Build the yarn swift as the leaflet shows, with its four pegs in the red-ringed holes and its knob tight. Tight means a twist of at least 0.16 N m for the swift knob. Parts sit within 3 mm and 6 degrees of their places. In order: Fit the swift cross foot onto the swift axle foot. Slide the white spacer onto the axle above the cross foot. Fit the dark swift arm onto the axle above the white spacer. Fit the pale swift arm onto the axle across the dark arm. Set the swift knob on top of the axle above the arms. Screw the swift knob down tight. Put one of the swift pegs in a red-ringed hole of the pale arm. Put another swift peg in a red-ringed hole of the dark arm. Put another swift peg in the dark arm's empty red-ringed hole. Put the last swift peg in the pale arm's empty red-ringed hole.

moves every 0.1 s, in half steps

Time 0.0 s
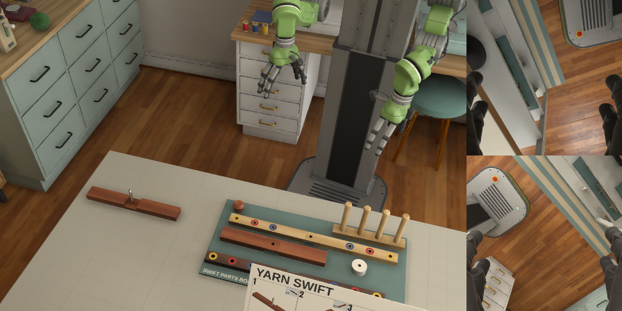C546 R538731559501600494414498449126t518426647i518574647m482574647r482426647e568697627 L615750517491600500565506576126t518574647i518426647m482426647r482574647e657711581

hold
B502498499
B506493496
B513487491
L494500501 B520480486
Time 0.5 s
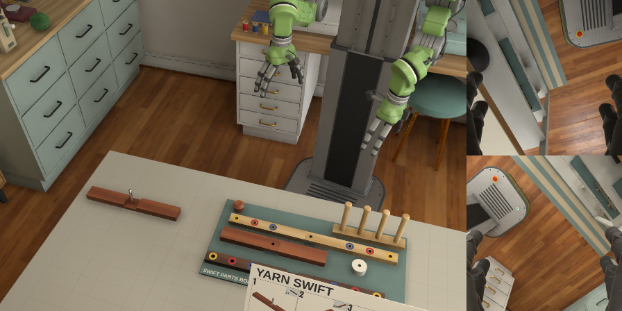C546 R535730559501600494414498450126t518426647i518574647m482574647r482426647e565697626 L612750516491600500566506575126t518574647i518426647m482426647r482574647e653711580

B527473482
R490504497 B532466478
B538460475
B541456471
B545453469
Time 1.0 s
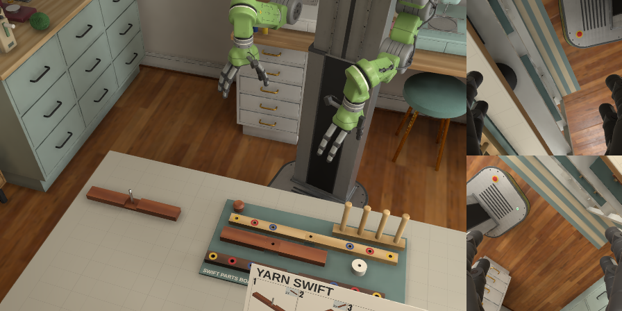C546 R503731559501600494409498458126t518426647i518574647m482574647r482426647e543697624 L575750509491600501573506568126t518574647i518426647m482426647r482574647e627711570

B547450467
B549448466
B549446465
B550446466
B549447466
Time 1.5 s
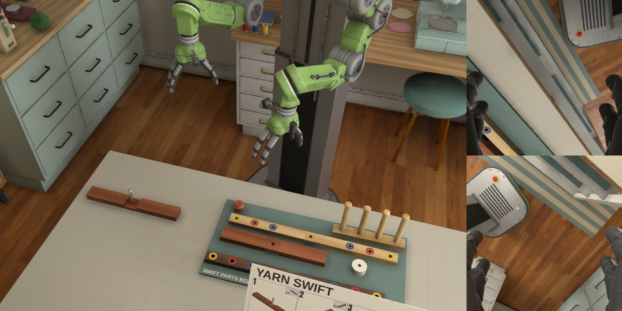C546 R461731564500600494405498469126t518426647i518574647m482574647r482426647e509697623 L527750506492600502580506559126t518574647i518426647m482426647r482574647e586711560

L500498503 B548450467
B545452468
B542456471
B538461474
B533468478
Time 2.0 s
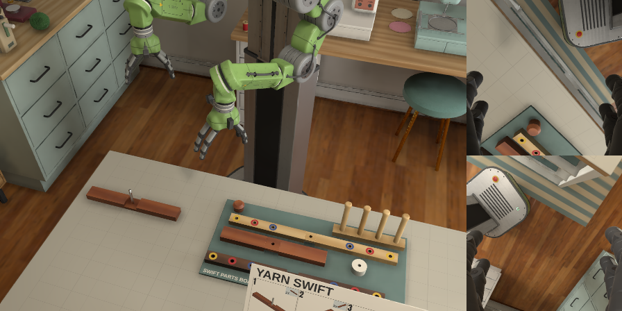C546 R426731575500600493402498480126t518426647i518574647m482574647r482426647e479697626 L485749510492600502586506550126t518574647i518426647m482426647r482574647e548711555

B527473482
B520479487
B513486491
B506493495
hold
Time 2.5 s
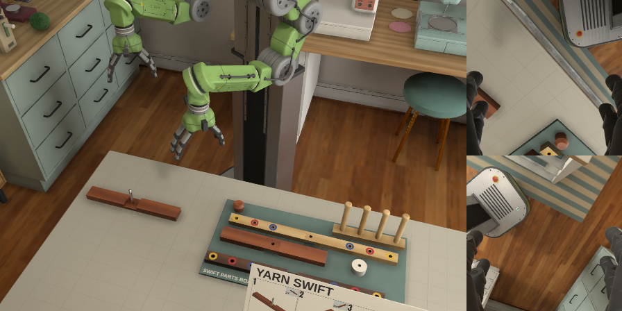C546 R414731577499600494401498483126t518426647i518574647m482574647r482426647e466697628 L471750510492600503588506547126t518574647i518426647m482426647r482574647e533711554

hold
hold
hold
hold
hold
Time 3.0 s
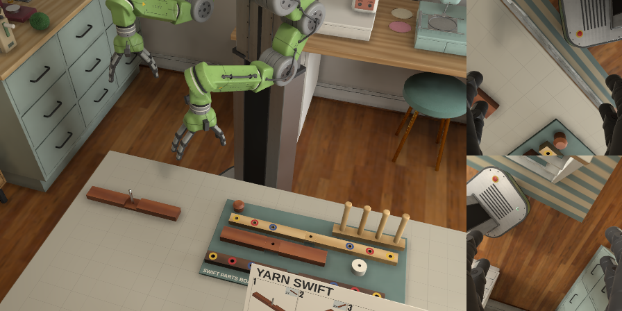C546 R414731577499600494401498483126t518426647i518574647m482574647r482426647e466697628 L471750509492600503588506547126t518574647i518426647m482426647r482574647e532711554

hold
hold
hold
hold
L493492484497508497500t500496500i500504500m500504500r500496500
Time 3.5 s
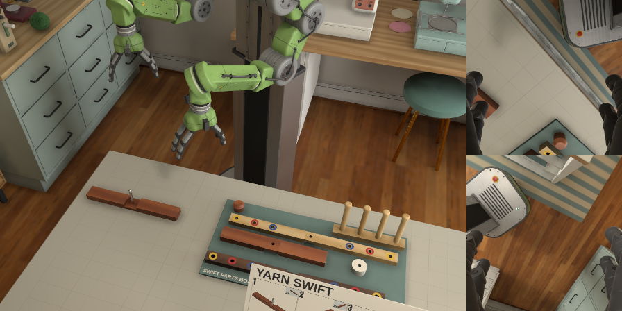C546 R415731577499600494401498483126t518426647i518574647m482574647r482426647e466697628 L472750510492600502588506547126t518574647i518426647m482426647r482574647e532711554

L485482472492516494500t500490500i500510500m500510500r500490500
L477482452489528491500t500488500i500512500m500512500r500488500
L475490437487538487500t500490500i500511500m500511500r500489500
L478494424486548486500t500493500i500511500m500511500r500489500
L484498416486554486500t500494500i500511500m500511500r500489500
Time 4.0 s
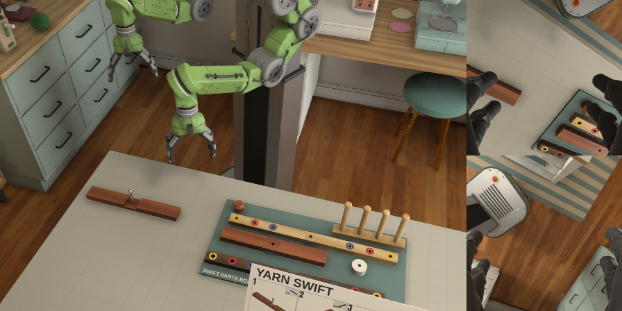C546 R414731577499600494401498483126t518426647i518574647m482574647r482426647e466697628 L467746495501600493599500516100t518559647i518443647m482443647r482557647e523706546

L492498413486556488500t500495500i500511500m500511500r500489500
L502498413489558491500t500494500i500511500m500511500r500489500
L514498418491560492500t500493500i500511500m500511500r500489500
L523500420494560495500t500492500i500511500m500511500r500489500
L534502425494560498500t500492500i500512500m500512500r500488500
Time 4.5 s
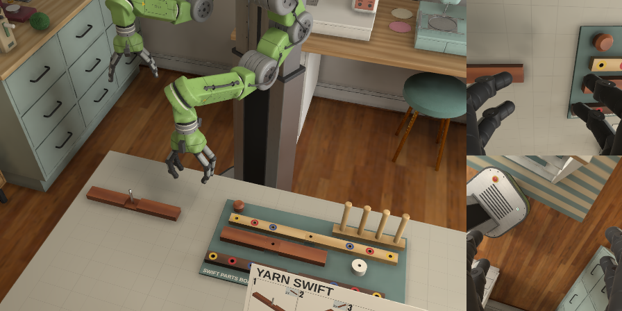C546 R414731577499600494401498483126t518426647i518574647m482574647r482426647e466697628 L469745477503599485595493470076t518550647i518458647m482458647r482542647e517704538

L543504427493560499500t500491500i500510500m500510500r500490500
L552508434493560499500t500491500i500505500m500505500r500495500e519496505
L558512439494560498500t500491500i500504500m500504500r500496500e520494507
Re507502504 L563518446495560496500t500500499e519494508
L565522450495560493500t500493499i500514497m500514497r500486497
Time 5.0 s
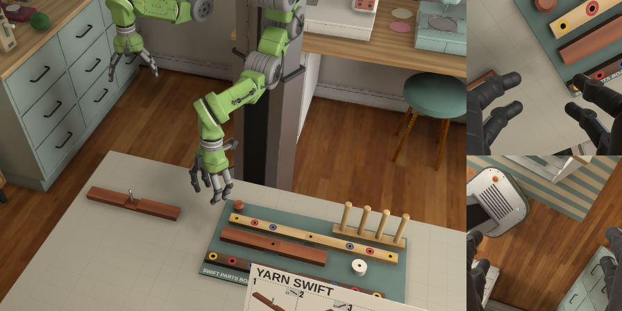C546 R415731577499600494401498483126t518426647i518574647m482574647r482426647e466697628 L484747459494598481562489423055t518538647i518468647m482468647r482532647e520703537

L564524455496558492500t500497500i500501500m500501500r500499500
L564524457498558490500t500495500
L566526461502560488500t500497500i500494501m500494501r500506501
L565526463506560487500
L566524464509558486500
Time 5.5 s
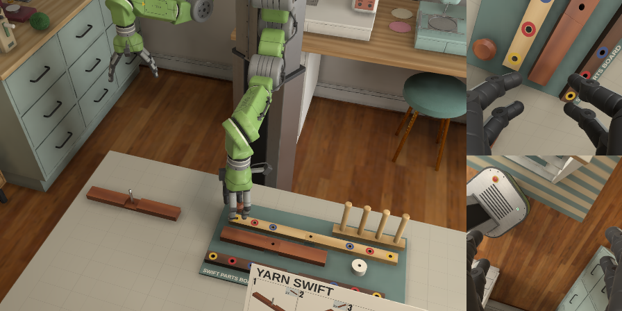C546 R414731577499600494401498483126t518426647i518574647m482574647r482426647e466698628 L499752451494599485519486403048t518532646i518469647m482469647r482531647e522701532

L567524467512556486500
L561524470513552487500
L556524474515548489500
L542528481512536492500
L527530486508522496500
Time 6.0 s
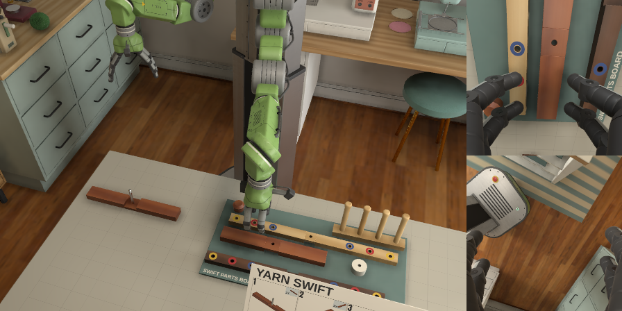C546 R415731577499600494401498483126t518426647i518574647m482574647r482426647e466698628 L515759445499600499474499404048t518532646i518468647m482468647r482532647e523698521

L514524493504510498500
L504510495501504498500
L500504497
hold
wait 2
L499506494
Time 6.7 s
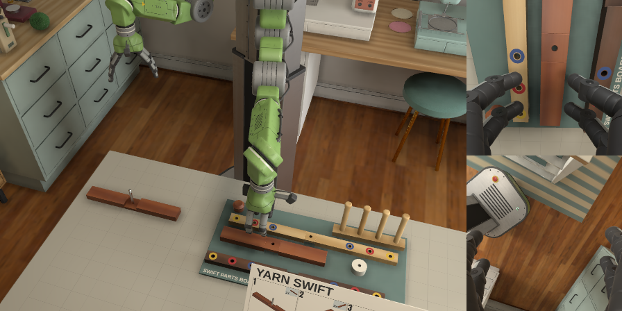C546 R414731577499600494401498483126t518426647i518574647m482574647r482426647e466698628 L516760445500600500471500404048t518532646i518468647m482468647r482532647e524698519

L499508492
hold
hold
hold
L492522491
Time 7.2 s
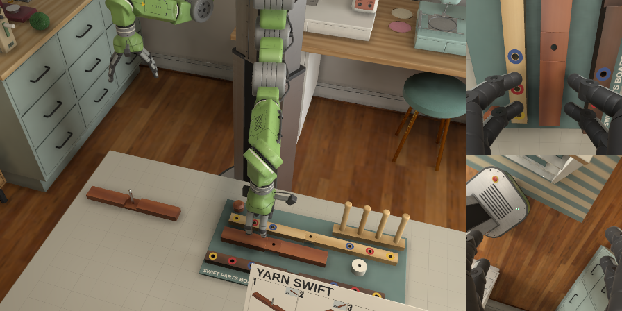C546 R414731577499600494401498483126t518426647i518574647m482574647r482426647e466698628 L516761444500600500471500404048t518532646i518468647m482468647r482532647e524698519

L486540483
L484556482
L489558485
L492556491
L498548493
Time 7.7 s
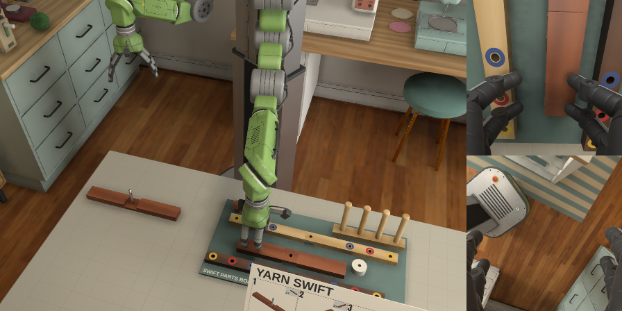C546 R414731577499600494401498483126t518426647i518574647m482574647r482426647e466698628 L513772442500600501471501404048t518532646i518468647m482468647r482532647e522702515

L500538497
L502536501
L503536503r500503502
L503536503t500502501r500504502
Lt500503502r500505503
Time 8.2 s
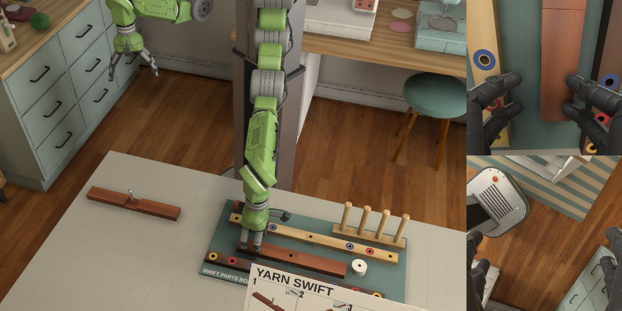C546 R414731578499600494401498483126t518426647i518574647m482574647r482426647e466698628 L513775440499600496471496404045t518529645i518468647m482468647r482528645e523703515

Lr500506503
L503532505t500505503i500499500m500499500r500508504
L503514505t500507503r500510504
L507494501r500511503
L517476489t500505501r500509503
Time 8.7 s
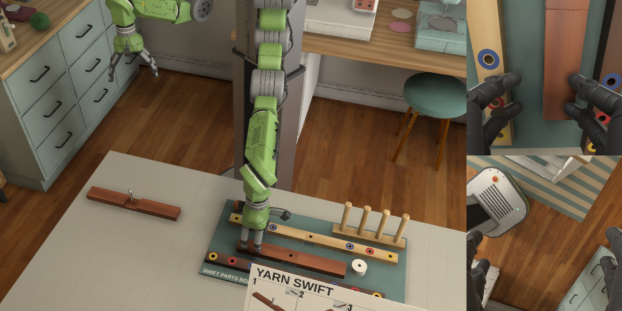C546 R415731577499600494401498483126t518426647i518574647m482574647r482426647e466698628 L513774441499600498471498404050t518534648i518468647m482468647r482533647e523703516

L530460473t500501499r500507501
L541462467t500498499r500498499
L545476465t500497499r500495498
L540490468
L530498473r500497499
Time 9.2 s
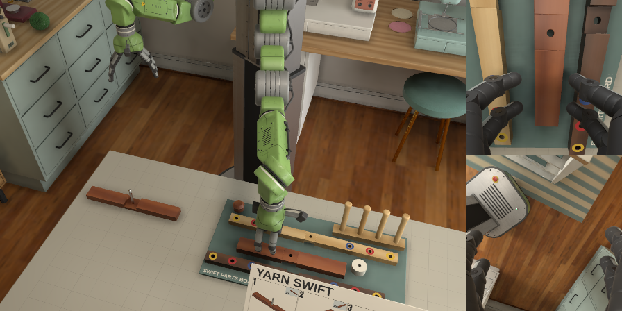C546 R415731577499600494401498483126t518426647i518574647m482574647r482426647e466698628 L523766434500600500471500404049t518533647i518468647m482467647r482534647e525698509

L515504482
hold
hold
hold
hold
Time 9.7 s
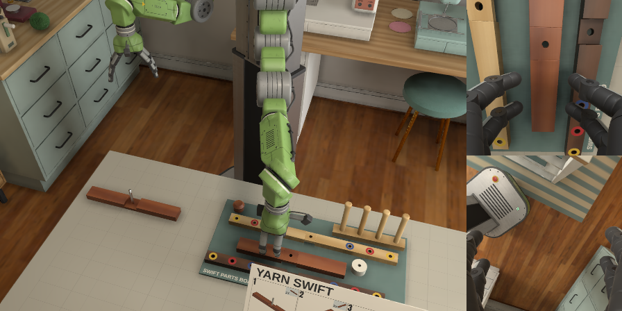C546 R414731577499600494401498483126t518426647i518574647m482574647r482426647e466698628 L525766432500600500471500404049t518533647i518468647m482467647r482533647e526698507

hold
L501524496
L500544497
L500554497
L498548496
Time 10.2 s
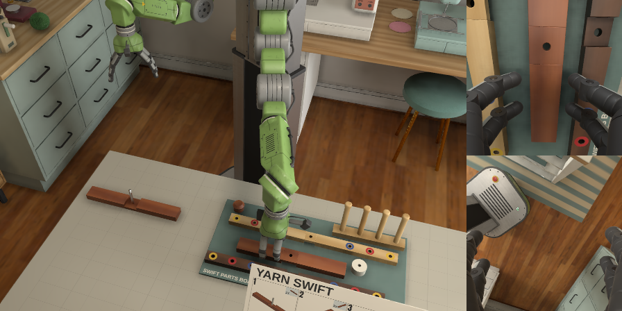C546 R415731577499600494401498483126t518426647i518574647m482574647r482426647e466698628 L525772433500600500471500404049t518533647i518467647m482467647r482533647e526700507

L500540497
L500532497
L501518496
L501510496
hold
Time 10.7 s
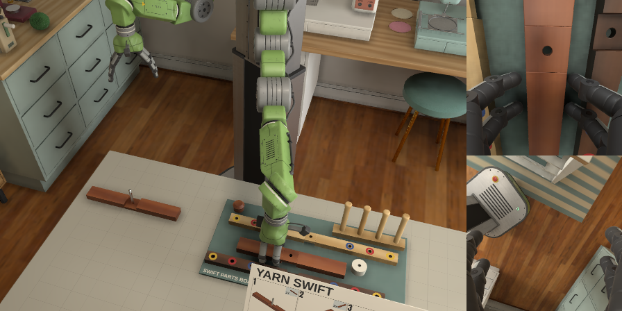C546 R414731577499600494401498483126t518426647i518574647m482574647r482426647e466698628 L525778433500600500471500404049t518533647i518467647m482467647r482532646e526702506

hold
Lt500497500i500503500m500503500r500497500
Lt500494500i500505500m500505500r500492500
Li500505500m500505500r500495500
Lt500494500i500505500m500505500r500495500
Lt500494500i500505500m500505500r500501500
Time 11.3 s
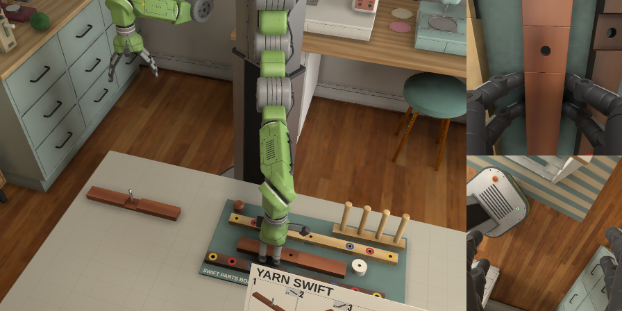C546 R414731577499600494401498483126t518426647i518574647m482574647r482426647e466698628 L525778433500600500471500404038t518527647i518473647m482472647r482527647e526702506

Lt500499500i500505500m500505500
Lt500490497i500514496m500514496r500486496
Lt500480492i500527489m500527489r500472490
Lt500474489i500532486m500531486r500466486
Lt500477491i500529488m500529488r500470488
Lt500479492m500528489r500472489
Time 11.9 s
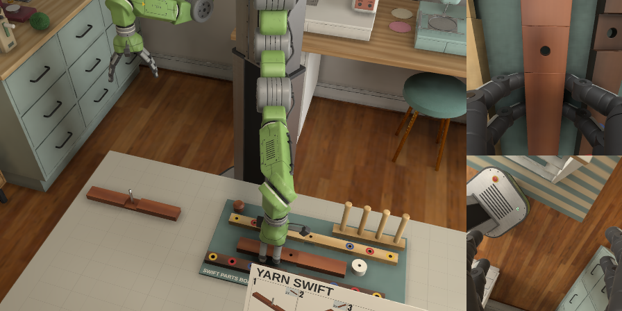C546 R414731577499600494401498483126t518426647i518574647m482574647r482426647e466698628 L525778433500600500471500404034t518525646i518475646m482475646r482525646e526702506

Li500528489m500527489r500473490
Lt500480492i500527489
L500500497t500480493m500526490
L500482497
L499460494
L499444494
L500444497t500481493i500526490r500474491
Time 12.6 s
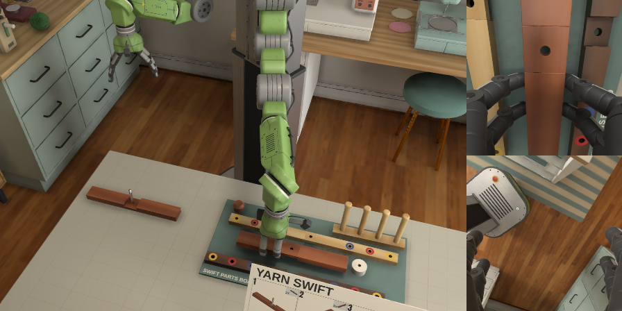C546 R414731577499600494401498483126t518426647i518574647m482574647r482426647e466698628 L525769433500600500471500404034t518525646i518475646m482475646r482525646e526700507

L500462497m500525490
hold
hold
hold
L489486501500504500500
